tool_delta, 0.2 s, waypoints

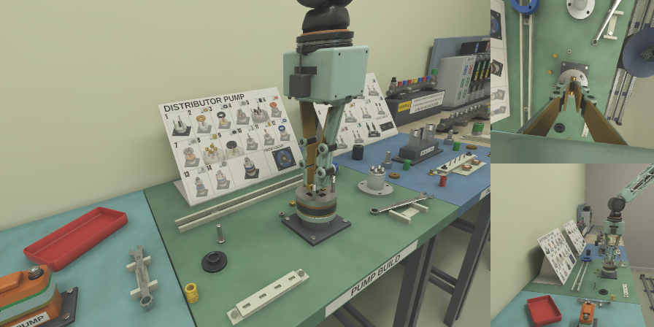R 128 222 447, -2 100 4, 51 4 -86, 14. Base. Camera 344, -3 37 93, 100 9 0

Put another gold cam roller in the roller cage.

R500500504501500500498 B500500500
